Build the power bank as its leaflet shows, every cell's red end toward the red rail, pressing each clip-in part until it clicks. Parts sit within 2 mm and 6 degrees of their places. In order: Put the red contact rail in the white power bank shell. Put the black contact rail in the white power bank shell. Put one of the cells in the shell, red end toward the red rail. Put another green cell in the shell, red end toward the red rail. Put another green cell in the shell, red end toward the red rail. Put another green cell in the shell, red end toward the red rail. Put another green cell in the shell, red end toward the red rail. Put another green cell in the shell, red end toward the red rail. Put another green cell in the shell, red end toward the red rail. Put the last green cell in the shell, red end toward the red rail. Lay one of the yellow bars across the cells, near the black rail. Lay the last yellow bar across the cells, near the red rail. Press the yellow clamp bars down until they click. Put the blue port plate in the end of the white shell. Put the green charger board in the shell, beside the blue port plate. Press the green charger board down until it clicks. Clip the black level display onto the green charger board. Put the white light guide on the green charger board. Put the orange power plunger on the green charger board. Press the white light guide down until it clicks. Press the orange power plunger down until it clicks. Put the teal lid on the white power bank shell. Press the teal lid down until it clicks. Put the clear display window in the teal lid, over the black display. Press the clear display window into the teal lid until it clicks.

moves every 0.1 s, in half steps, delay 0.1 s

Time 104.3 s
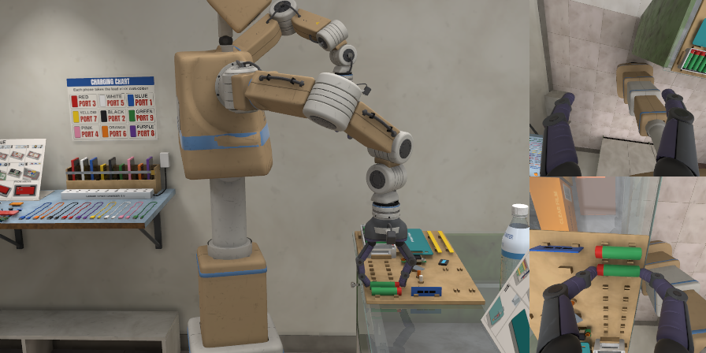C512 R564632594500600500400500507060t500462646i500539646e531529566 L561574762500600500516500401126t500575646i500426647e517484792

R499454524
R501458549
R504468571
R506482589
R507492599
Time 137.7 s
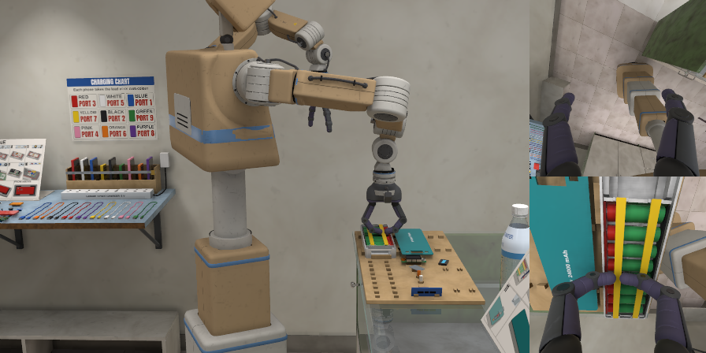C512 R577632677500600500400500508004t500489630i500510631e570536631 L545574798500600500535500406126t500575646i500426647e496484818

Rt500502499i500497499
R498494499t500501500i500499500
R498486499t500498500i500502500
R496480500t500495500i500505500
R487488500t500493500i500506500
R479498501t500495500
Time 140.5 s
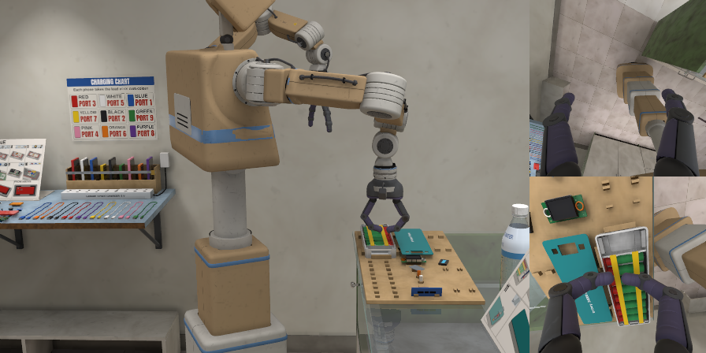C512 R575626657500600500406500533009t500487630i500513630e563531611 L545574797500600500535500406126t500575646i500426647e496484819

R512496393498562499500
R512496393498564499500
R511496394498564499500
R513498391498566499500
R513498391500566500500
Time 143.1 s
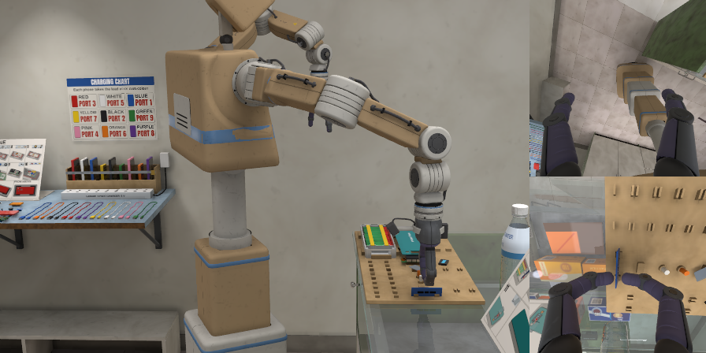C512 R584631584500600500508501600009t500487630i500513630e538531586 L545574797500600500535500406126t500575646i500426647e496484819

R497510501501500498500
hold
hold
R497496501
hold
Rt500506500i500496500
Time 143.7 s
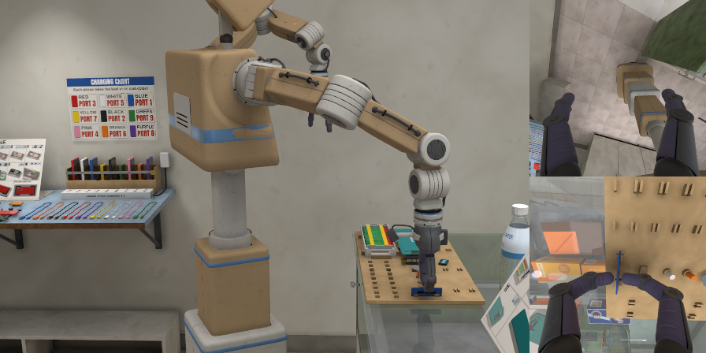C512 R584634584500600500508500600009t500487630i500513630e539532587 L545574797500600500535500406126t500575646i500426647e496484819

hold
Ri500495500
Rt500503500i500495500
Rt500503500i500495500
Rt500499500i500499499
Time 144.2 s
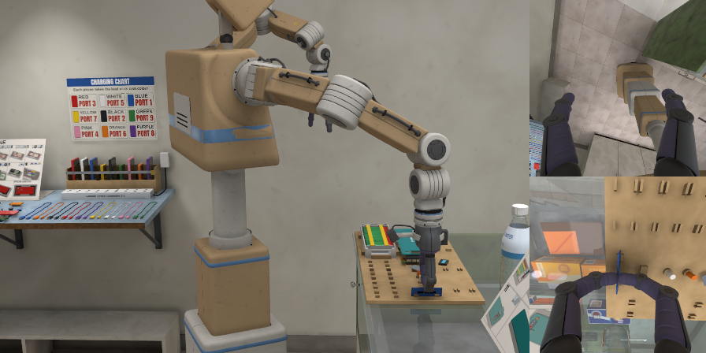C512 R585634584500600500508500600000t500493630i500508631e539532587 L545574797500600500535500406126t500575646i500426647e496484819

Rt500502498i500496497
Ri500495497
Rt500503498i500495497
Rt500504498i500494497
R496492503i500493496
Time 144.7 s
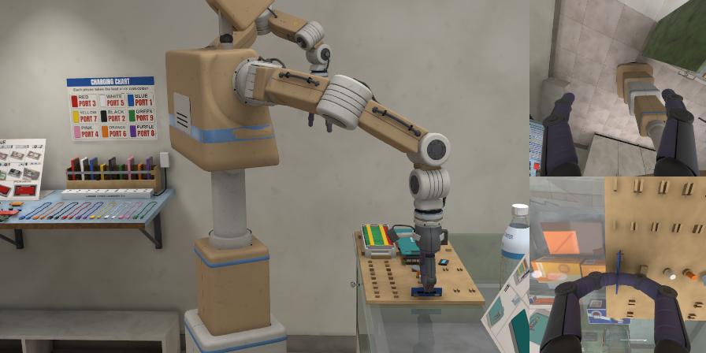C512 R585634584500600500508500600000t500493630i500507630e539532587 L545574797500600500535500406126t500575646i500426647e496484819

R496488503t500505497i500492496
R497474507i500491495
R494456517
R487452540
R481462566
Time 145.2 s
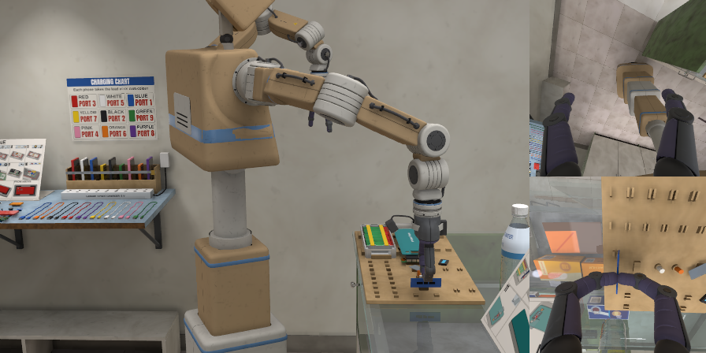C512 R584628586501600500508500600000t500493630i500506630e537530586 L545574797500600500535500406126t500575646i500426647e496484819

R478476587
R473488602
R471496610
R472498609
R472498609
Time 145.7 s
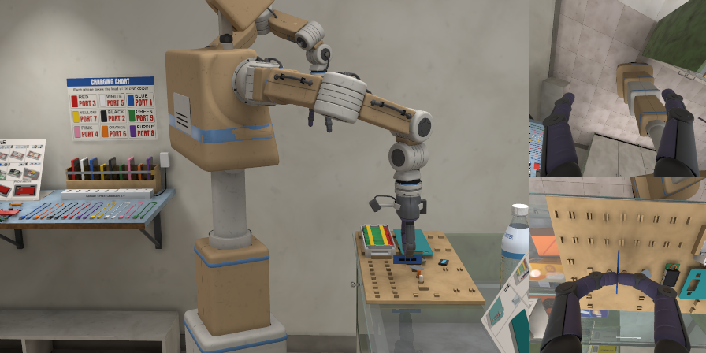C512 R579624611501600499508501600000t500493630i500506630e537529585 L545574797500600500535500406126t500575646i500426647e497484819

R472496609e552502539
R472498609e559498548
R473498607e560504556
R473504598
R477510580
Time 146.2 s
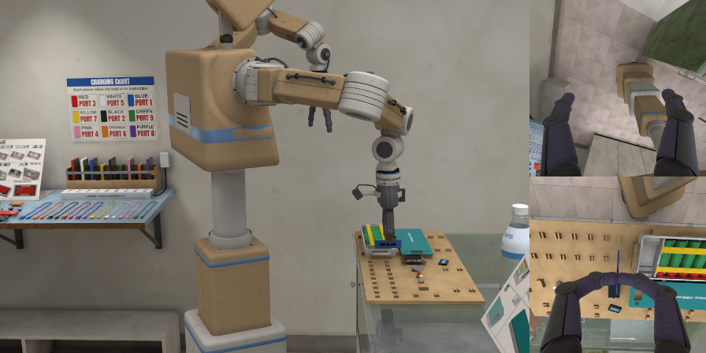C512 R573624640501600499508500600000t500493630i500506630e551530596 L545574797500600500535500406126t500575646i500426647e497484819

R484510550
R491504522
hold
hold
hold
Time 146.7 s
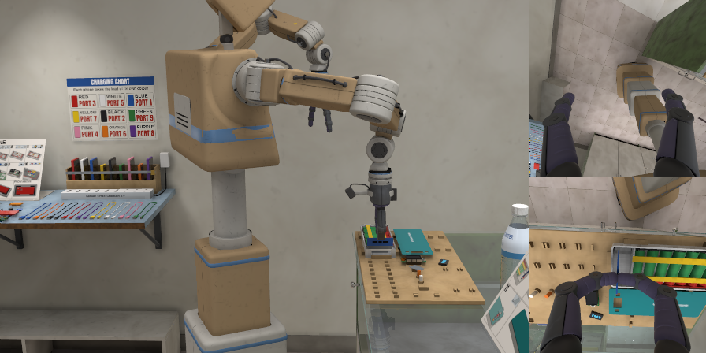C512 R570626649500600500508500600000t500493630i500506630e558532604 L545574797500600500535500406126t500575646i500426647e496484818

hold
R499500497
R498504495
R498504495
R498504495
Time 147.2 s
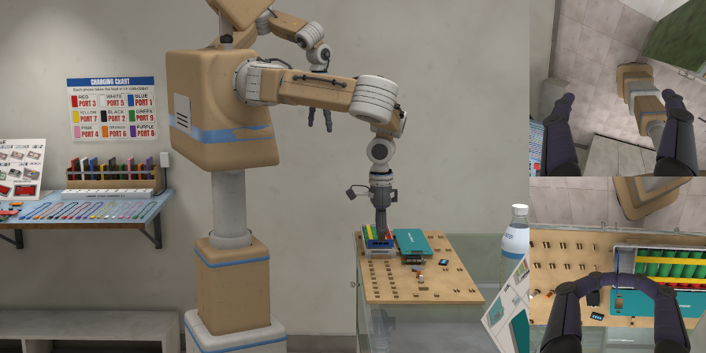C512 R571627648500600500508500600000t500493630i500506630e557533603 L545574797500600500535500406126t500575646i500426647e496484818

R497506496
R496506498
R496506500
R496508500
R497512501
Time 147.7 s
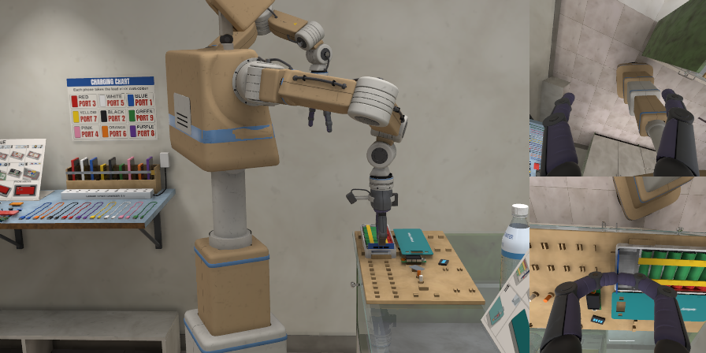C512 R571630647500600500508500600000t500493630i500506630e557534603 L545574797500600500535500406126t500575646i500426647e496484818

R497512501
R497506501
R496500503
hold
hold
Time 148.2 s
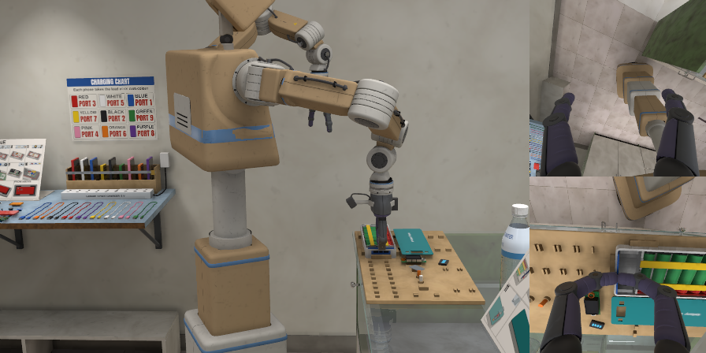C512 R571632648500600500508500600000t500493630i500506630e557535603 L545574797500600500535500406126t500575646i500426647e496484818

R497496501t500504497i500493496
R497494501t500501499i500498499
R497486501t500498500i500502500
R498478499t500487500i500514500
R504474495t500487501
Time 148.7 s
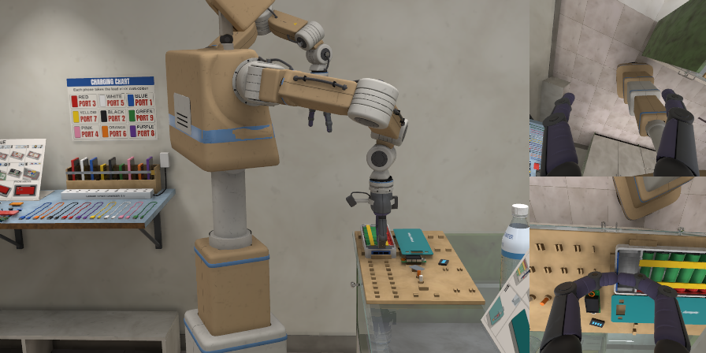C512 R571631648500600500508500600000t500491630i500507630e557535603 L545574797500600500535500406126t500575646i500426647e496484818

R514474489
R531478477t500496500
R547486467
R554496462
R554504462
